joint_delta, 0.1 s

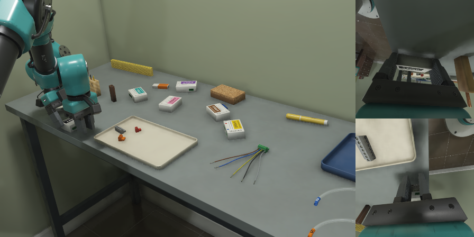R joints -35 64 89 -25 41 -30, 608 143 811, 0 0 -100, -100 7 0, 20. L joints 7 49 92 15 43 -111, 634 249 802, -3 -50 -86, 100 -6 0, 74. Camera -93 -788 1405, 69 56 -46, 59 -80 -8

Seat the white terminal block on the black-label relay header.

R498509491503500495480 L500500500500500500490
